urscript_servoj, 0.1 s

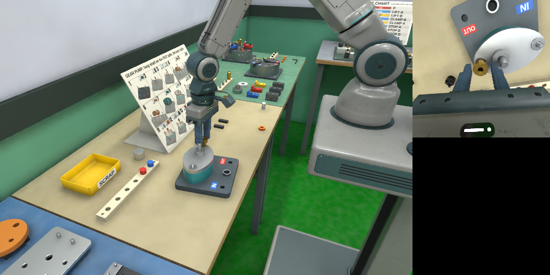R joints 1 42 27 116 -36 31 -121, 482 164 99, 0 0 -100, 11 99 0, 35. Torso joints 614. Base. Camera 177 831 550, 34 -78 -52, -92 -40 0
servoj([0.0123, 0.7248, 0.4754, 2.0225, -0.6324, 0.5375, -2.1168])
rq_move(175)
set_torso([0.614])
set_base([0.000, 0.000, 0.0000])

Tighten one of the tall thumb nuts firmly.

servoj([0.0131, 0.7229, 0.4756, 2.0232, -0.6290, 0.5376, -2.1137])
set_base([0.000, 0.000, -0.0002])
